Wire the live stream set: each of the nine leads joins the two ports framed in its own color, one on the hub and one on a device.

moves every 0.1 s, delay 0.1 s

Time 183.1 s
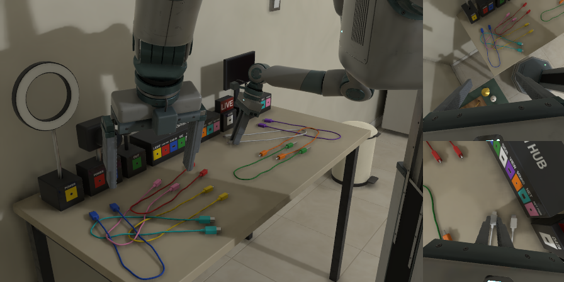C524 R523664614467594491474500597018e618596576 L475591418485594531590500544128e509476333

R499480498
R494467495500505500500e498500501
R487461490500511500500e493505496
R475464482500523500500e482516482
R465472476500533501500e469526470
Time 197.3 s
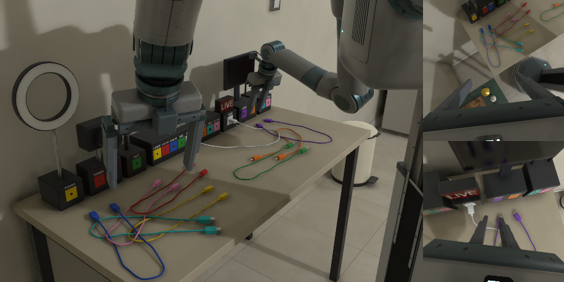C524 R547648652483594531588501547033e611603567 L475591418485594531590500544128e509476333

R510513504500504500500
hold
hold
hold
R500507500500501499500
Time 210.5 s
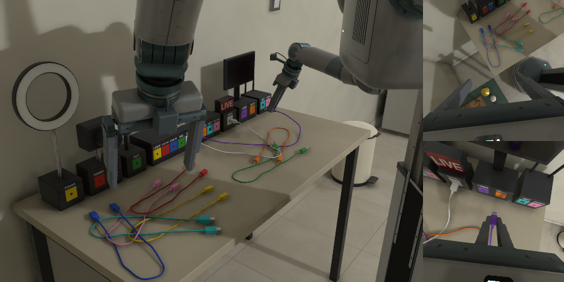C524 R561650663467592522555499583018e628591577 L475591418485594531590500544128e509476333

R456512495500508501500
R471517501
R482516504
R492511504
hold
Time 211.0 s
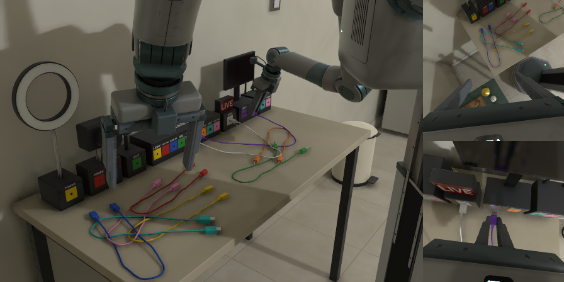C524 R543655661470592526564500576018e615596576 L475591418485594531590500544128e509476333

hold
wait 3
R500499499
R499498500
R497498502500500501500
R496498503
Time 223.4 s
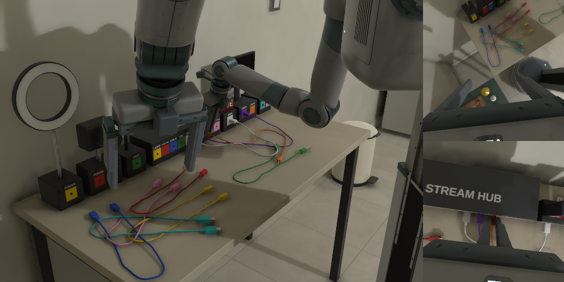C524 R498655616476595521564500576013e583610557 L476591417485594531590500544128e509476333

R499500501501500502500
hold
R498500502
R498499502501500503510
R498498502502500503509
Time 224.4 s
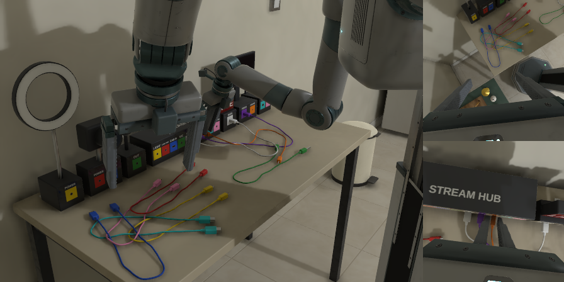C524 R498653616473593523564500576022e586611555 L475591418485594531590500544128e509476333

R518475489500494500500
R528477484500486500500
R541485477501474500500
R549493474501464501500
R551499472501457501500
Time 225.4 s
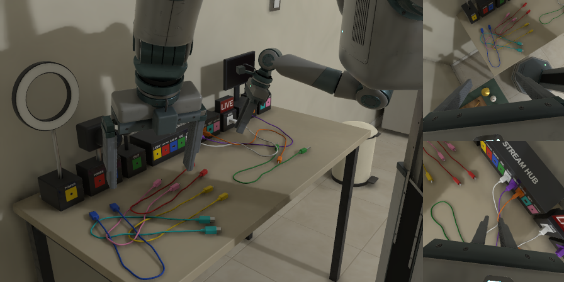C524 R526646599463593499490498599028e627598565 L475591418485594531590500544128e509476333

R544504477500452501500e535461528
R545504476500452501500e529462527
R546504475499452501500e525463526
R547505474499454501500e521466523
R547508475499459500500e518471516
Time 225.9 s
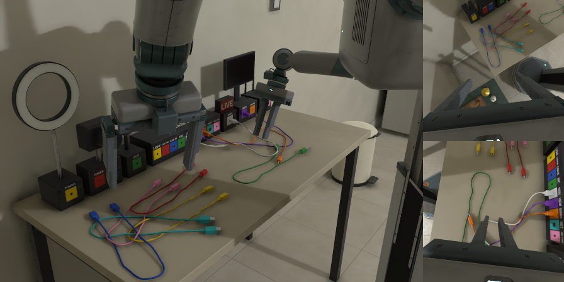C524 R546648588473592473424497565028e643582576 L475591418485594531590500544128e509476333

R544512477500466500500
R533515483500477500500
R521517489500487500500
R510512494
hold
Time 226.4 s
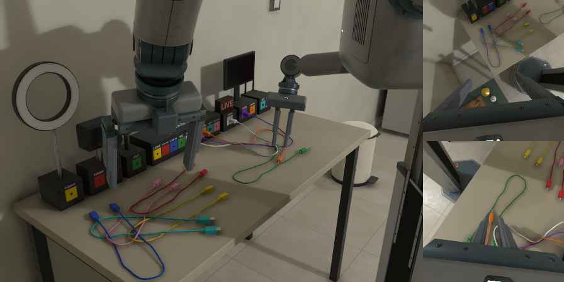C524 R560654581485592464405497531028e649573580 L475591418485594531590500544128e509476333

hold
hold
R501500501500500500496
R502501504500500499500
R503502508499501499500
R504507510499501498500
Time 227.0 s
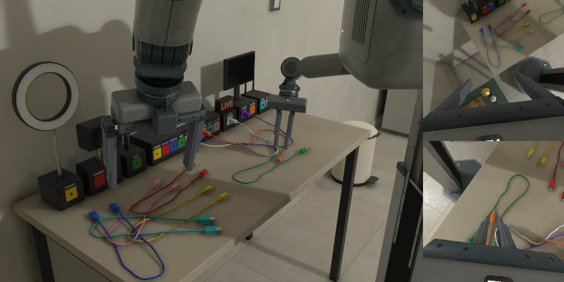C524 R561655581486592464405497530024e649573580 L475591418485594531590500544128e509476333

R504511510499501498500
R503515505
R501516500
R499514493
R497510488500500500500
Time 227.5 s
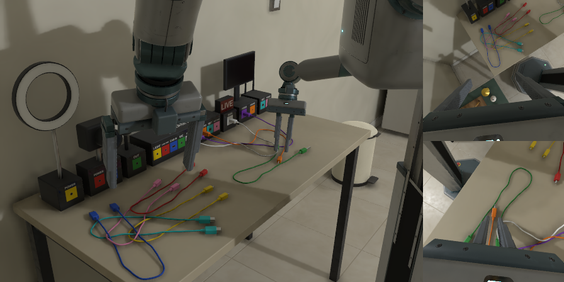C524 R562660584488592463405500531024e647574581 L475591418485594531590500544128e509476333

R496506486
R496504486
R498502489
R499501493
R500500496
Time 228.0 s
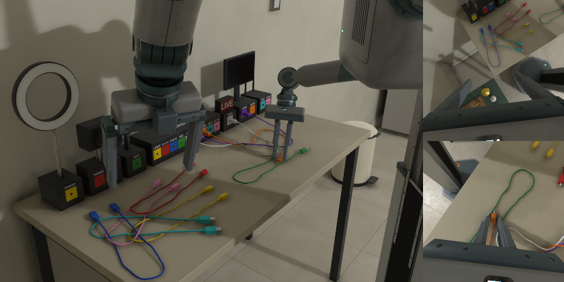C524 R560663579488592463405500531024e646577579 L475591418485594531590500544128e509476333

hold
hold
R500499500500500500476
Re499503498
R501499500
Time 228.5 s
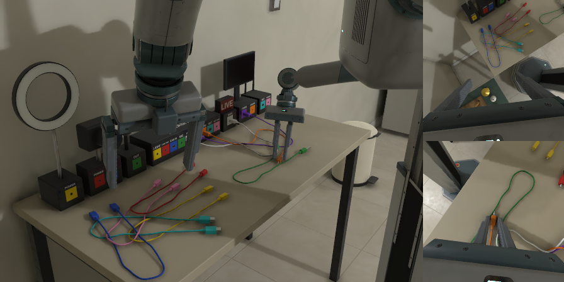C524 R560664578488592463405500531013e646577579 L475591418485594531590500544128e509476333

hold
hold
hold
R503497508
R506494518500501500500
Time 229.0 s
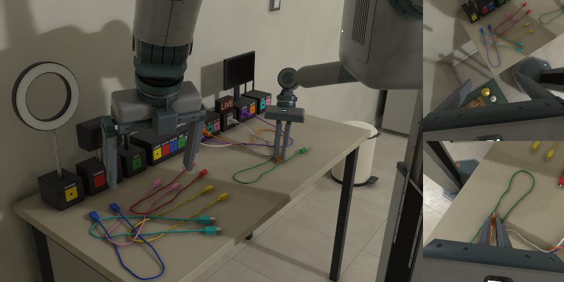C524 R560663578488592463405500531013e646578578 L475591418485594531590500544128e509476333

R509483527500506500500
R510472532500512500500
R508459537500522500500
R505453541500531500500e520488492
R501462550500539500500
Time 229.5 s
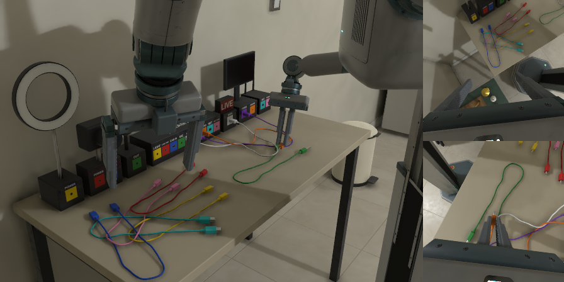C524 R563654590482592465411500546013e650572580 L475591418485594531590500544128e509476333

R498476559500543500500
R496490565500544500500
R495498566500545501500
R495501565500545501500
R495501563501546500500e485521490
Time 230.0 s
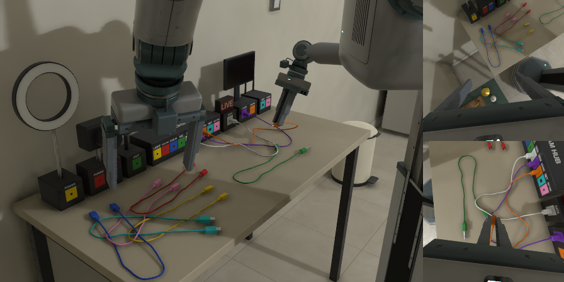C524 R562646615465592481455501589013e652573576 L475591418485594531590500544128e509476333

R496501563501546500500e481523493
R495502563501546500500e476523496
R495502566501545500500e471522502
R494502569501545500500
R493504572501543500500
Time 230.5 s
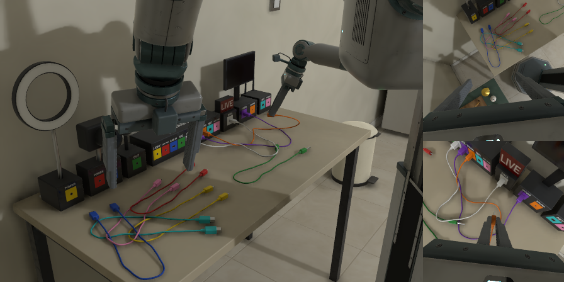C524 R560647642461592507519501598013e644582574 L475591418485594531590500544128e509476333

R492506572501540500500
R490512563501531499500
R488516552501522499500
R488519535502513499500
R489517521
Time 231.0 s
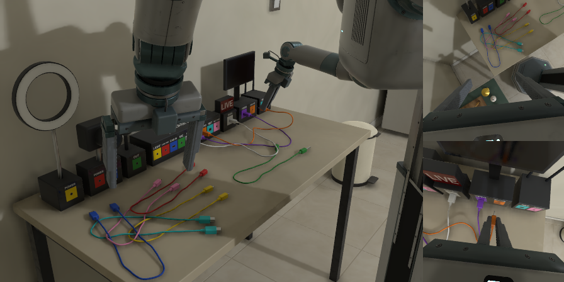C524 R556651669468592524562501578013e627587582 L475591418485594531590500544128e509476333

R493511509
R497505503
hold
hold
hold
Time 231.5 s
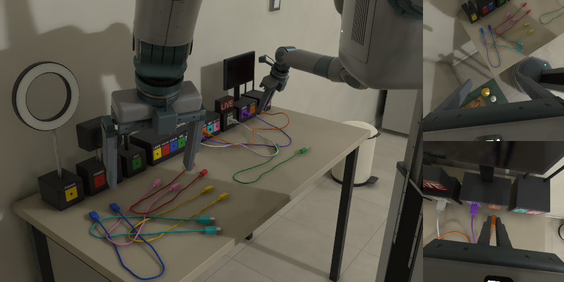C524 R554655673470592526565500576013e621588585 L475591418485594531590500544128e509476333

R500499499
R498498500
R496498501499499501500
R495498502
R495498503
R495498503500500500500
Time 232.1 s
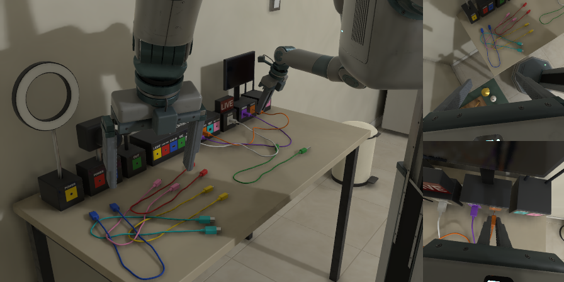C524 R552655673469592525564501577013e620588585 L475591418485594531590500544128e509476333

R496498504
R496498504
R495498504
R494499504
R494499505
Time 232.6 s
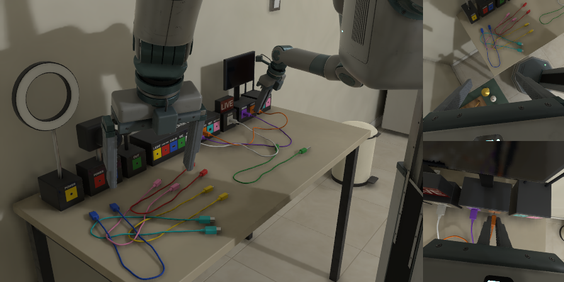C524 R551655675470592525564501576013e618588587 L475591418485594531590500544128e509476333

R493499505
R493499505
R492499506
R491499507
R489499508
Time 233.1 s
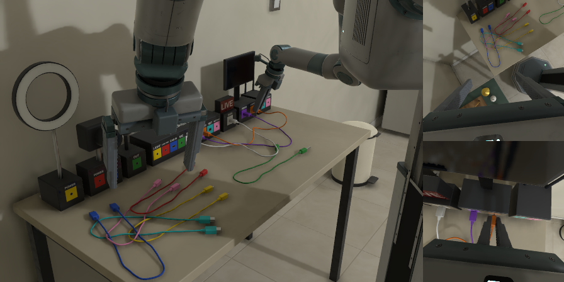C524 R550655676471592524565501576013e616587589 L475591417485594531590500544128e509476333

R488499509
R489499509
R488499510
R486499511
R500502502500500500500
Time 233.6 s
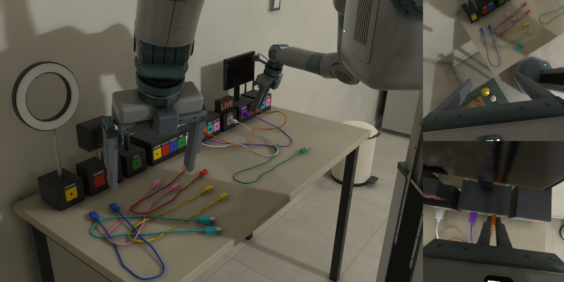C524 R549655676471593523565501576013e614586590 L476591417485594531590500544128e509476333

hold
hold
hold
hold
hold
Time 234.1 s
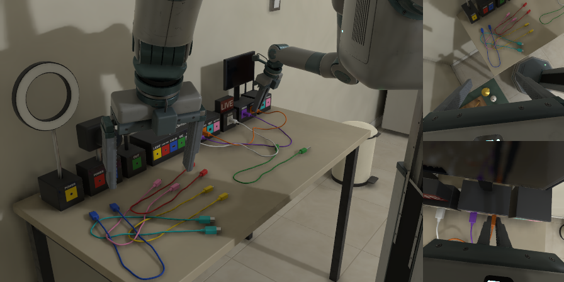C524 R549655676472593523565501576013e615586590 L475591417485594531590500544128e509476333

R498500501500500501510
R499499500500500501509
R501495499
R505489497
R508482495
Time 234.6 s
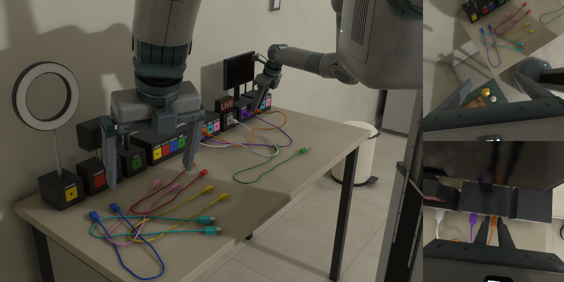C524 R548655677471593523565501576022e615586590 L475591418485594531590500544128e509476333

R508477491500500500493
R502474482500497499500
R495475470500493499500
R482481454499487498500
R471489440498481498500
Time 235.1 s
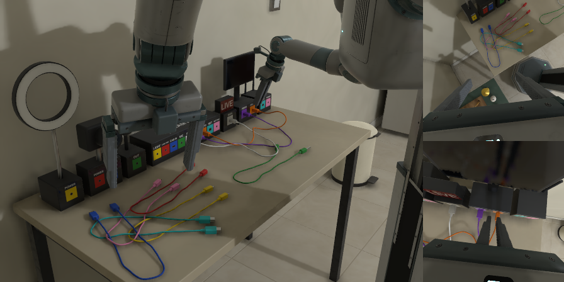C524 R550647672471593523562500578015e621585589 L475591418485594531590500544128e509476333

R462496430498475497500
R458500425498470496500
R456501424498466495500e492500504
R456501424498463494500e486498510
R456501424498460494500e480496514
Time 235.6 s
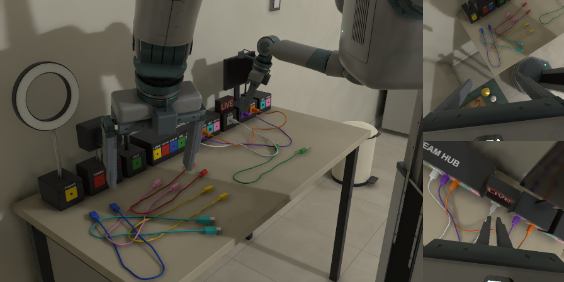C524 R532644641471595509527499596015e623586587 L475591418485594531590500544128e509476333

R456501424499458494500e474495518
R457501424500457494500
R457501425501456494500
R458501426501455494500
R458501427502454494500e444496518
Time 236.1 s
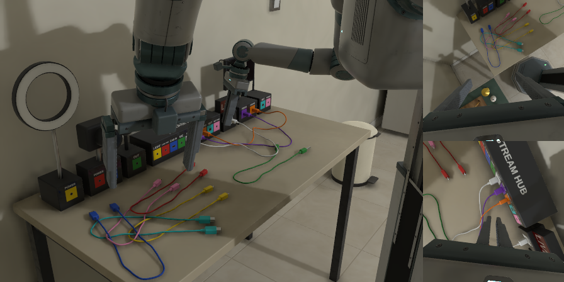C524 R514646610480598494467499594015e612584594 L475591418485594531590500544128e509476333

R458501427503453494500e437499512
R458500428505453495500e432503505
R458500429506454496500e429505498
R458500429506454497500e427508489
R458500429506455497500e427510481
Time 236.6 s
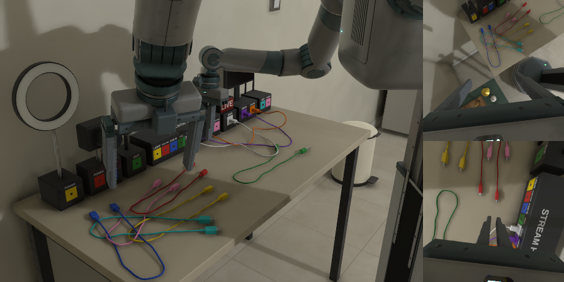C524 R496647580494599492416499554015e587584599 L475591418485594531590500544128e509476333

R459500428506456498500e428511473
R459500428506457499500e430510468
R459500428506458500500e432509463
R458500429506460501500e435507459
R458500428505461502500e438505455
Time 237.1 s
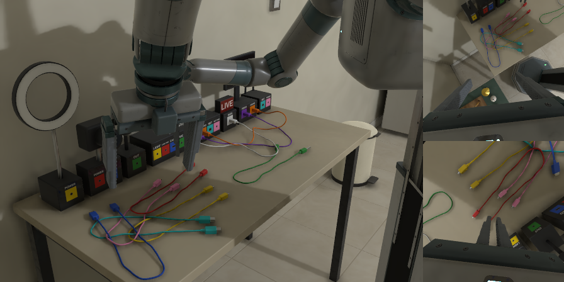C524 R478647550500600499400500493015e557588588 L475591418485594531590500544128e509476333

R458500428505463502500
R458500428505465503500
R458501428504469503500
R460501431503472503500
R464504437502477503500
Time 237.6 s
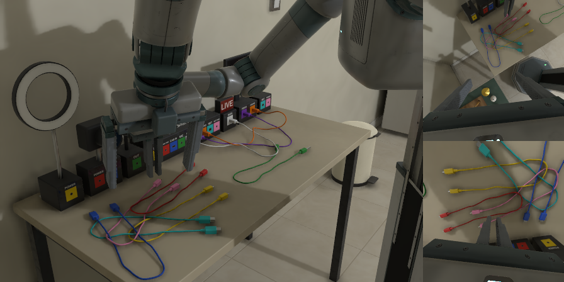C524 R459648520496600506417500444015e532589569 L475591417485594531590500544128e509476333

R470507447502482503500
R479512463501488502500
R487515478
R494512490500497501500
hold
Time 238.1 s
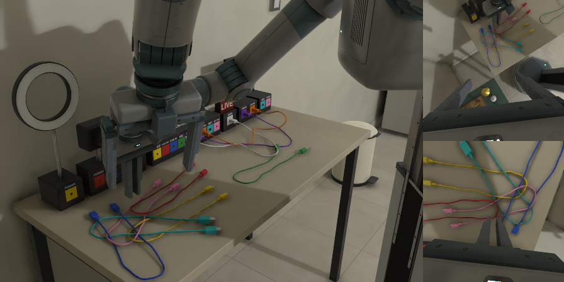C524 R448653502493599508431501428015e519587552 L475591417485594531590500544128e509476333

hold
R501500501
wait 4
R501499502
hold
hold
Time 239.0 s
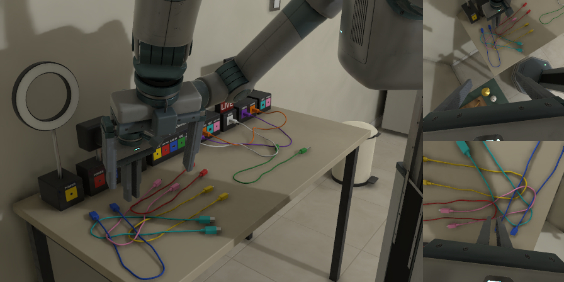C524 R448654502492599508431500428015e519587551 L475591417485594531590500544128e509476333

hold
R500505500500509500500
R500512498500517500500
R500520497500521500500
R500523497500519500500
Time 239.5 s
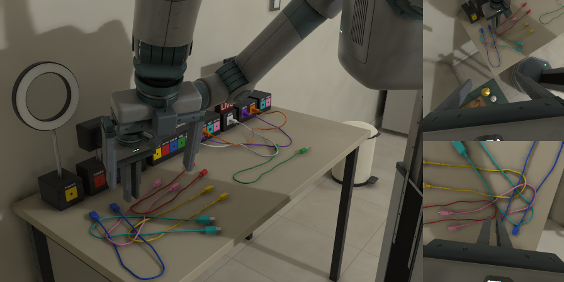C524 R448656502493599508426500433015e519588550 L475591417485594531590500544128e509476333

R500522499500513500500
R501519500
R501513501
R501507501500500501497
hold
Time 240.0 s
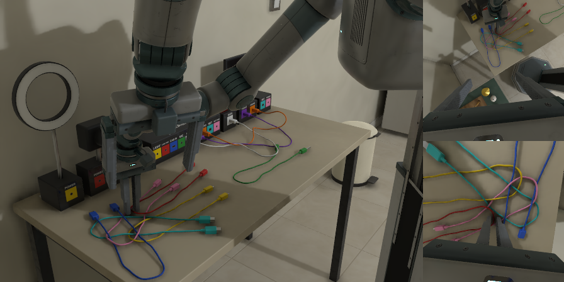C524 R447665501495599509415501448015e520591544 L475591417485594531590500544128e509476333

R501500500500500501497
hold
R501500500500500500497
hold
R501500501
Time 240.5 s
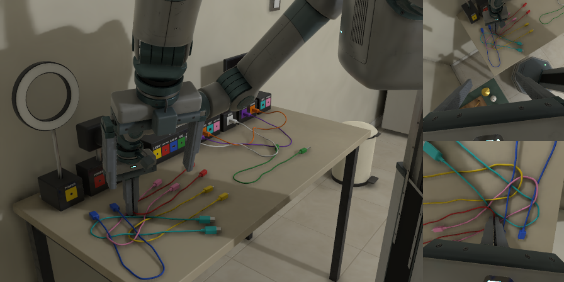C524 R447665501494599509415500448004e521591544 L475591417485594531590500544128e509476333

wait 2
R503490501
R506478502
R511462504500501500500e502499511
R517451507499502500500
R526443512499505499500
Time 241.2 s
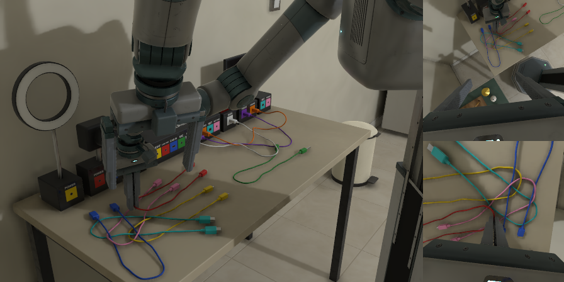C524 R449660501494599509415500448003e521591547 L475591417485594531590500544128e509476333

R535439517498507498500
R544438523496509491500e501484540
R551440529493511484500e493469552
R556442533490513476500e488456562
R560446535487515471500e493451567
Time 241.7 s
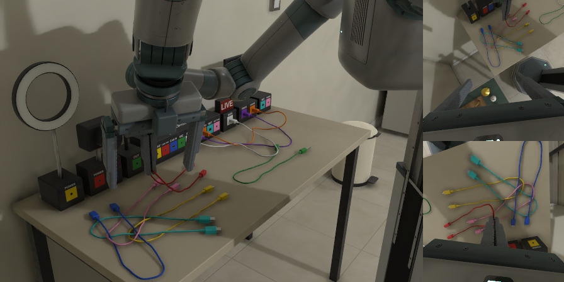C524 R463635508501600505410503456003e524587561 L475591417485594531590500544128e509476333

R564453536487517473500e506449574
R567461537488518478500e520446580
R571475537491517486500e538448581
R574488537494517493500e554458574
R575502536497516498500e567468565
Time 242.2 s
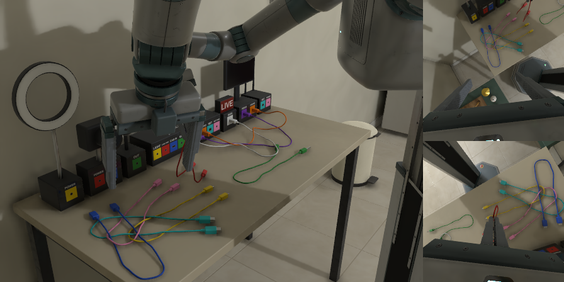C524 R489618523530594485407526475003e528566592 L475591418485594531590500544128e509476333

R574511535499515502500
R572516534501514505500
R571518533503514507500
R570520533505513508500
R569522533506513510500
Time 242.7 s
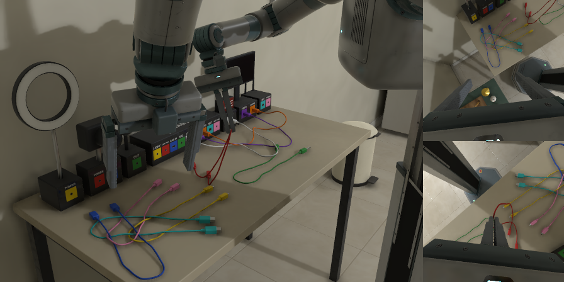C524 R516621536524595478403523493003e559552617 L475591418485594531590500544128e509476333

R568526533509512511500
R567530532510512512500
R564534530510512511500
R562539530508512509500
R559543530505511506500
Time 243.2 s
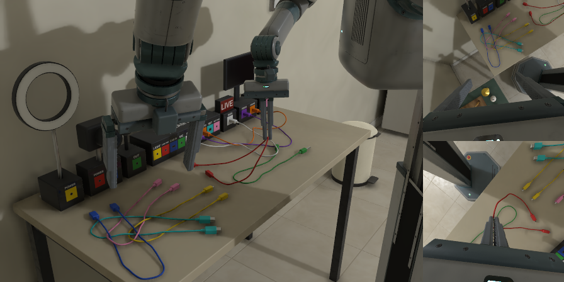C524 R547634551504599488401506516003e581531627 L475591418485594531590500544128e509476333

R558546531502510503500
R556547530499509501500
R555547529499508500500
R550542526499506500500
R543536522
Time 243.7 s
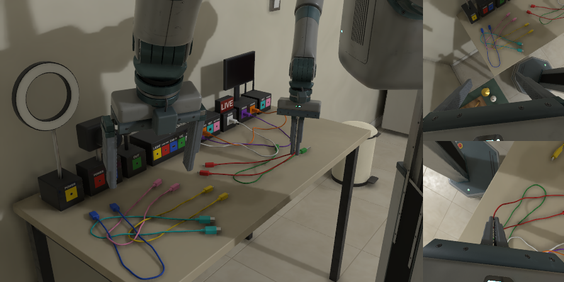C524 R571653564497600491405500531003e588527628 L475591418485594531590500544128e509476333

R534527518500502500500
R525520513
R515511507
R508505503500500500516
hold
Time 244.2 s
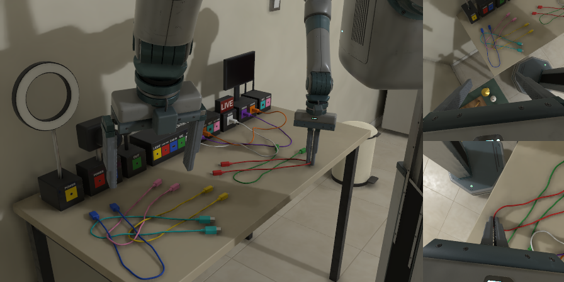C524 R584665570497599490406500534003e592530627 L475591418485594531590500544128e509476333

R501498500500500500507
R500494499
R500489499
R500480499
R501473499
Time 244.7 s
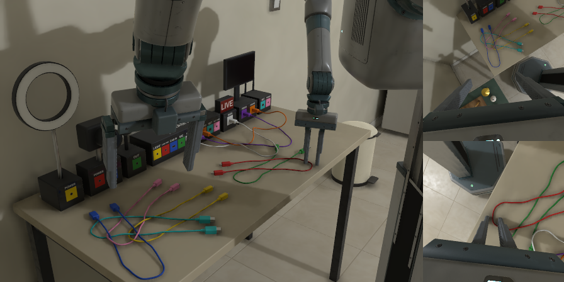C524 R585665571497599490406500534026e592529627 L475591418485594531590500544128e509476333

R501468499
R501468499
R501477500
hold
hold
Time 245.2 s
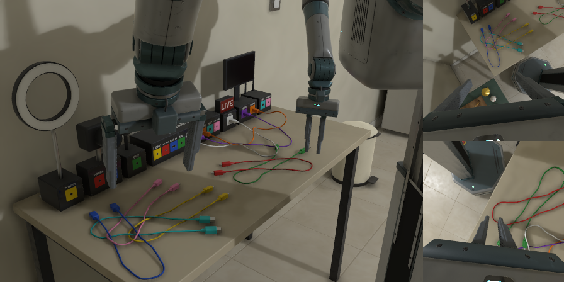C524 R585653571497599490406500534026e588519629 L475591418485594531590500544128e509476333

hold
hold
hold
R501499499
R501499498
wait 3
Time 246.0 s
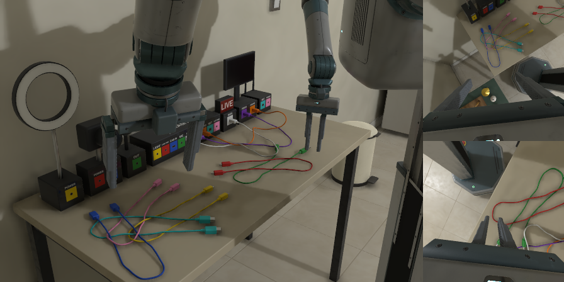C524 R585652571497599490406500534026e588518629 L475591418485594531590500544128e509476333

R496494494500501500506
R489490488500502500500
R477489477501506500500
R467492468501510500500
R456495457501515500500
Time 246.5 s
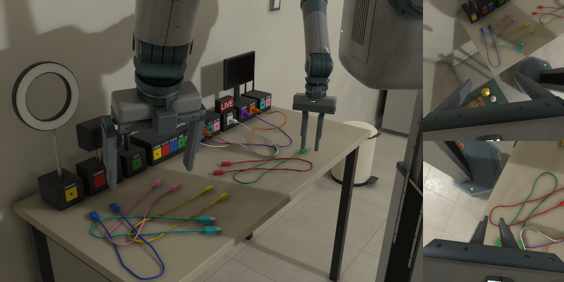C524 R581649566496600491407500538032e588518629 L475591418485594531590500544128e509476333

R449497450501519499500
R444499446502523499500
R443499444502526499500
R442499444502528499500e486592463
R442499444502529499500
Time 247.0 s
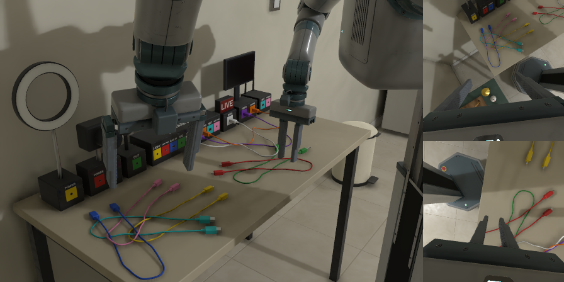C524 R558649546495600494423500564032e590544623 L475591418485594531590500544128e509476333

R441499444502530498500
R441499444501531498500
R441499444501531498500
R442499444501530498500
R442499444501529498500
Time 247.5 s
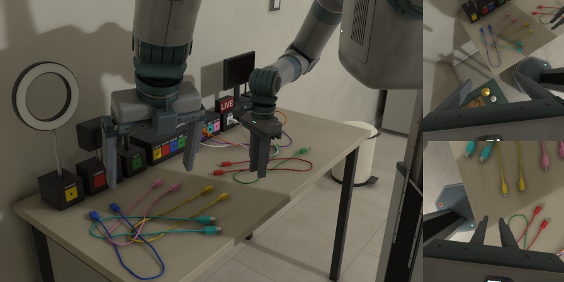C524 R533649522497600498459501591032e577581601 L475591418485594531590500544128e509476333

R441499444501527499500
R442500445501525499500
R444500447501522499500e445520437
R451503453500518499500e448509448
R459506461500513500500
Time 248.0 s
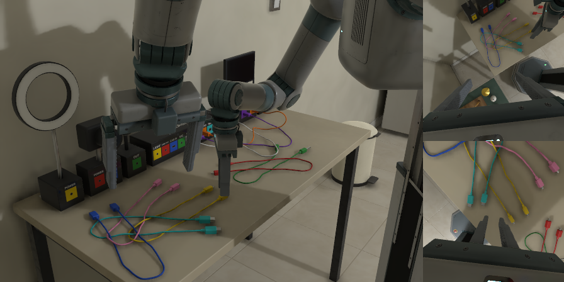C524 R508649499500600500495500600032e557600570 L475591417485594531590500544128e509476333

R472512473500508500500
R484515484
R493512494500502501500
hold
R500502500
